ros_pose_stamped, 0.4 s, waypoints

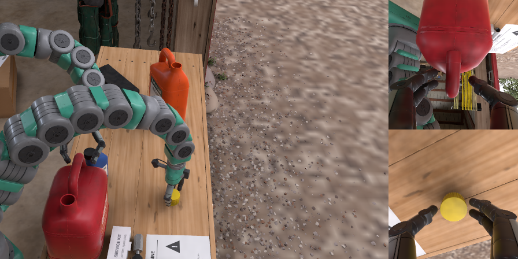R 600 -466 894, 0 0 -100, 94 35 0, 59, tips 0 -38 145, 12 37 147, -12 38 147. L 379 -281 1092, -66 -56 -50, 64 -77 0, 57, tips 0 38 145, 12 -36 146, -12 -36 147. Camera -150 -1013 1990, 63 42 -65, 62 -77 11
right_pose: {position: {x: 0.5998, y: -0.4659, z: 0.8935}, orientation: {x: -0.570, y: -0.822, z: 0.000, w: 0.003}}
right_gripper: {position: 0.0589}
right_thumb: {thumb_x: 0.0000, thumb_y: -0.0383, thumb_z: 0.1452}
right_index: {index_x: 0.0115, index_y: 0.0374, index_z: 0.1465}
right_middle: {middle_x: -0.0115, middle_y: 0.0378, middle_z: 0.1466}
left_pose: {position: {x: 0.3788, y: -0.2807, z: 1.0916}, orientation: {x: 0.813, y: 0.296, z: -0.471, w: 0.172}}
left_gripper: {position: 0.0569}
left_thumb: {thumb_x: 0.0000, thumb_y: 0.0376, thumb_z: 0.1453}
left_index: {index_x: 0.0115, index_y: -0.0365, index_z: 0.1463}
left_middle: {middle_x: -0.0115, middle_y: -0.0363, middle_z: 0.1465}

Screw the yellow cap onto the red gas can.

right_pose: {position: {x: 0.5986, y: -0.4662, z: 0.8903}, orientation: {x: -0.570, y: -0.822, z: 0.000, w: 0.002}}
right_gripper: {position: 0.0512}
right_thumb: {thumb_x: 0.0000, thumb_y: -0.0341, thumb_z: 0.1452}
right_index: {index_x: 0.0115, index_y: 0.0330, index_z: 0.1465}
right_middle: {middle_x: -0.0115, middle_y: 0.0328, middle_z: 0.1467}
left_pose: {position: {x: 0.3786, y: -0.2800, z: 1.0922}, orientation: {x: 0.814, y: 0.296, z: -0.470, w: 0.172}}
left_gripper: {position: 0.0462}
left_thumb: {thumb_x: 0.0000, thumb_y: 0.0296, thumb_z: 0.1453}
left_index: {index_x: 0.0115, index_y: -0.0285, index_z: 0.1463}
left_middle: {middle_x: -0.0115, middle_y: -0.0278, middle_z: 0.1465}
